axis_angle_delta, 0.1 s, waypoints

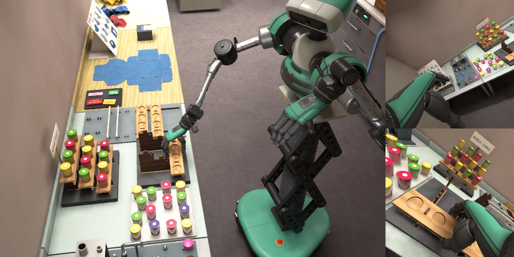R 584 -92 58, 0 9 -100, 100 -8 0, 55, tips 15 12 124, 21 82 126, 4 81 125, -12 81 121, -27 78 109. L 344 488 575, 0 0 -100, -100 0 0, 96, tips 15 12 123, 21 -106 124, 4 -106 125, -13 -107 122, -28 -104 102. Base. Camera 828 1242 1297, -19 -75 -63, -97 26 -2

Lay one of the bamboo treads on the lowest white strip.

right position: -0.1 0.0 -0.3; rotation: -0.57 0.26 -0.78 0.3; gripper: 4.1; thumb: 0.0 0.2 0.0; index: 0.0 0.0 0.0; middle: 0.0 -0.1 0.0; ring: 0.0 0.0 0.0; little: 0.0 0.0 0.0
left position: 0.0 0.0 -0.1; rotation: -0.54 0.83 -0.12 0.1
base: 0.0 0.0 0.0
